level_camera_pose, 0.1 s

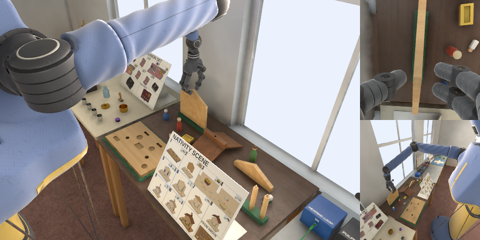R 62 813 1371, 0 100 0, -78 0 -62, 36, tips 0 -30 177, 15 29 178, -15 29 178. Base. Camera 1048, 0 60 80, 100 1 0
R516703593500600500422500438036t500500500i500500500m500500500 B500500500

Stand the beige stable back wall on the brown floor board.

R516708593500600501422501438036
